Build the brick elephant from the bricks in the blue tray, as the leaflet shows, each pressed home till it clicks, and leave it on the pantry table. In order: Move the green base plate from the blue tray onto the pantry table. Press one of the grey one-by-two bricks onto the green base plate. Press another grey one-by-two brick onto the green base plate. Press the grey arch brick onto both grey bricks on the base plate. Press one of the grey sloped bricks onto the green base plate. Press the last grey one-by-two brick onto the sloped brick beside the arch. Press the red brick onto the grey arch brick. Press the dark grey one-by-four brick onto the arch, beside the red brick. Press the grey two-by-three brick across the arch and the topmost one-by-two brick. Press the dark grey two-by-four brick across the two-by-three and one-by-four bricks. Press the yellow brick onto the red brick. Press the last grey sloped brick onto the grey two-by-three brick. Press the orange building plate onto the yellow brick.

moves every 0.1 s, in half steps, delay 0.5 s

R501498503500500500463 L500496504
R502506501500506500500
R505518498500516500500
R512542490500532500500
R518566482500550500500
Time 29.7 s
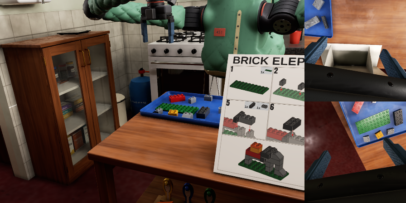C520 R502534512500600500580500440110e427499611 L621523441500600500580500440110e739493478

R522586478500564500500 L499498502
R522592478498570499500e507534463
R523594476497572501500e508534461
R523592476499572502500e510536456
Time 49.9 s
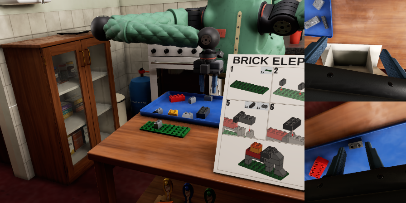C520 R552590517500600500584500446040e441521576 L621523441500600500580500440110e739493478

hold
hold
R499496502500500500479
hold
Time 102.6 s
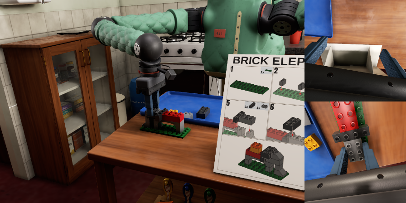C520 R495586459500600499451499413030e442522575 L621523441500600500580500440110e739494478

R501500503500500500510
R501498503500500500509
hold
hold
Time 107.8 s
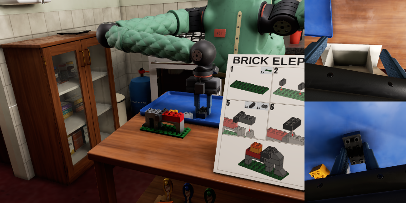C520 R540597478500600500589500455030e449528565 L621523441500600500580500440110e739493478

R406450451500502500500
R402462450500502500500
R400482449499504502500e501496498
R408500452e506502492 Le494496495
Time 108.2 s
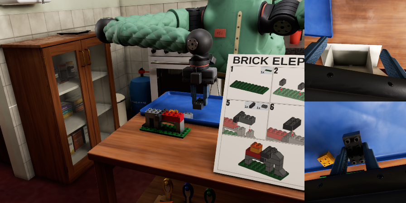C520 R535586476500600500589500454030e447523567 L621523441500600500580500440110e739494478

R426510464e507506490
R453516477
R478502489
hold
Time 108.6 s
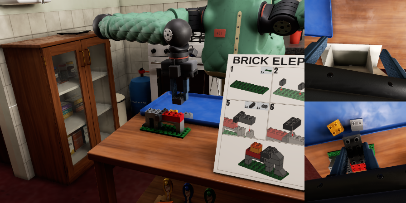C520 R516576465501600501588500453030e445519570 L621523441500600500580500440110e739494478

R501498503
hold
hold
R501504503
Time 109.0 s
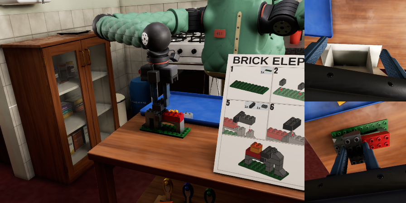C520 R501578456500600500587500451030e445519571 L621523441500600500580500440110e739494478

R501510503500502500500
R501510503
R498504504
R500502504
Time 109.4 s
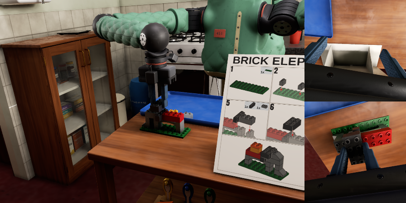C520 R500578456500600500587500451030e445519570 L621523441500600500580500440110e739494478

R501506503
R501510503
R501516503
R501522503
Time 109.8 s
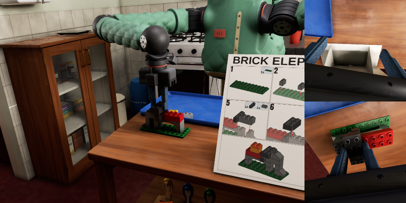C520 R500580456500600500587500451030e445520570 L621523441500600500580500440110e739494478

R501526503
hold
hold
R501510503
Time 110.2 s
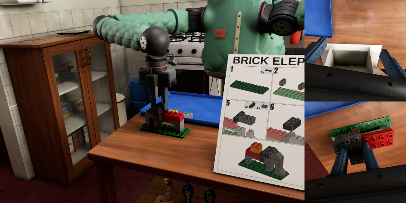C520 R500581456500600500587500451030e445520570 L621523441500600500580500440110e739494478

R501500503501500498510
R501498503501500498509
hold
hold
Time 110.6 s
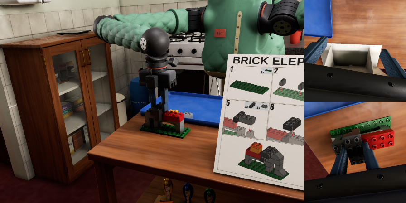C520 R500582456499600500587500451030e445521570 L621523441500600500580500440110e739494477

hold
hold
hold
hold
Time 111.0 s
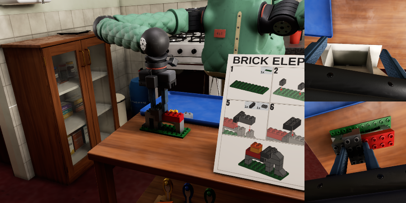C520 R500582456500600500587500451040e445521570 L621523441500600500580500440110e739494478

R499474502
R503452508
R515446532498492499500
R529462559500484500500
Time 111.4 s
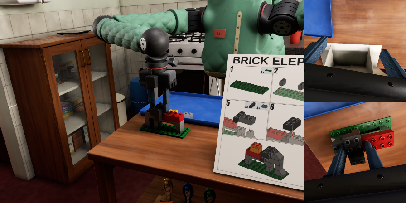C520 R500582456500600500587500451039e445521570 L621523441500600500580500440110e739494478

R541492580500480500500
R544522587500478500500
R540558578500476500500
R531576560500478500500e488542516
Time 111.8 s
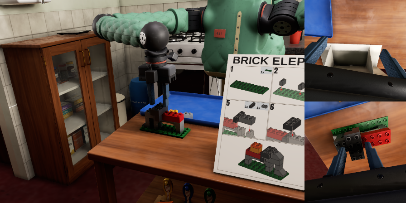C520 R500577456500600500587500451039e445519571 L621523441500600500580500440110e739494478

R520572541501482498500e495536506
R514548527500488500500e499526502
R506524514500494500500
hold
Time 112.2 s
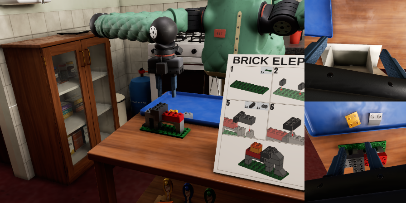C520 R507575470500600500593500462039e440518578 L621523441500600500580500440110e739494478

hold
hold
R499510502
R501522503
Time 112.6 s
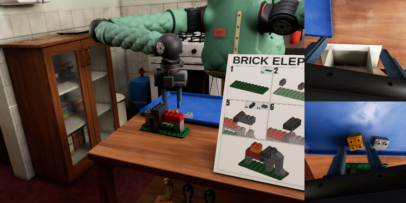C520 R512589479500600500597500475039e438524582 L621523441500600500580500440110e739494478

R501530503
R501526503
R499516502
R499508502
hold
